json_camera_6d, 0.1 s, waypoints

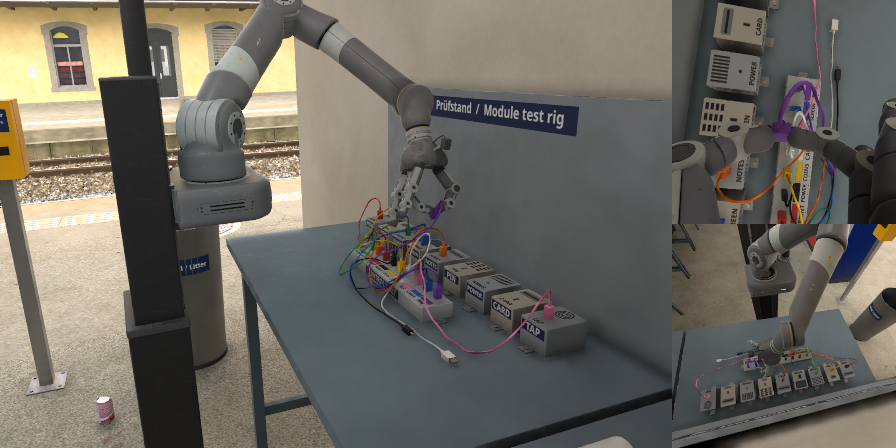R 231 -28 1264, 16 97 -17, -91 8 -41, 11, tips 0 -21 157, 30 106 171, 0 13 160, -30 94 177. Base. Camera 554, -3 -96 -28
{"arm": {"position": [0.231, -0.028, 1.264], "rotation": [0.381, -0.220, -0.898, -0.911, 0.078, -0.405], "gripper": 0.011, "thumb": [0.000, -0.021, 0.157], "index": [0.030, 0.106, 0.171], "middle": [0.000, 0.013, 0.160], "ring": [-0.030, 0.094, 0.177]}, "base": [0.000, 0.000, 0.000]}

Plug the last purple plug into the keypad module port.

{"arm": {"position": [0.292, -0.003, 1.296], "rotation": [0.258, -0.496, -0.829, -0.933, 0.097, -0.348], "gripper": 0.000, "thumb": [0.000, -0.001, 0.145], "index": [0.030, 0.107, 0.171], "middle": [0.000, -0.019, 0.135], "ring": [-0.030, 0.094, 0.177]}, "base": [0.001, 0.000, 0.000]}
